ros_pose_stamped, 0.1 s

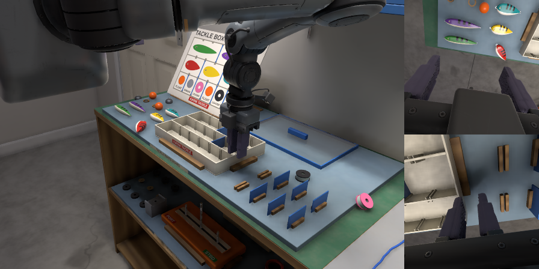R 396 -157 83, 0 0 -100, 2 -100 0, 22. L 389 367 289, 0 0 -100, 0 -100 0, 94. Base. Camera -153 -692 510, 56 70 -45, 78 -62 1
right_pose: {position: {x: 0.3962, y: -0.1568, z: 0.0826}, orientation: {x: -1.000, y: -0.008, z: -0.002, w: 0.000}}
right_gripper: {position: 0.0223}
left_pose: {position: {x: 0.3893, y: 0.3666, z: 0.2892}, orientation: {x: 1.000, y: 0.000, z: 0.000, w: 0.001}}
left_gripper: {position: 0.0940}
base: {forward: 0.0000, left: 0.0000, turn_left: 0.000}

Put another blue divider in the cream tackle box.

right_pose: {position: {x: 0.3803, y: -0.2059, z: 0.0788}, orientation: {x: -1.000, y: -0.006, z: 0.000, w: -0.001}}
left_pose: {position: {x: 0.3892, y: 0.3667, z: 0.2885}, orientation: {x: 1.000, y: 0.000, z: 0.000, w: 0.000}}
